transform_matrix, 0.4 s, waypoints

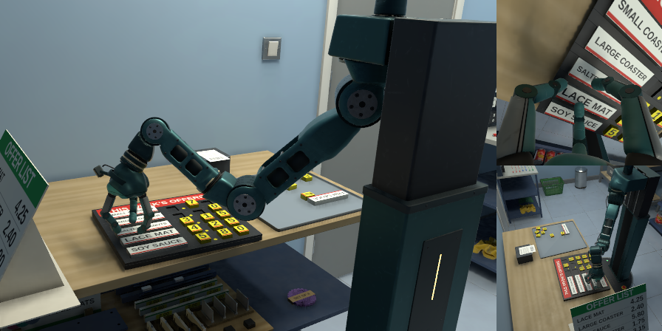R 394 407 839, 8 -4 -100, 0 -100 4, 45, tips 0 -31 152, 27 15 152, -27 15 152. Base. Camera -674 781 1377, 79 -52 -32, -54 -84 5
matrix: 0.997 0.000 0.082 0.394 0.004 -0.999 -0.043 0.407 0.082 0.043 -0.996 0.839; gripper: 0.045; thumb: 0.000 -0.031 0.152; index: 0.027 0.015 0.152; middle: -0.027 0.015 0.152
base: 0.000 0.000 0.000

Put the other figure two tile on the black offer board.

matrix: 0.902 0.178 0.393 0.486 0.237 -0.965 -0.108 0.359 0.360 0.191 -0.913 0.853; gripper: 0.033; thumb: 0.000 -0.029 0.153; index: 0.026 0.014 0.153; middle: -0.026 0.014 0.153
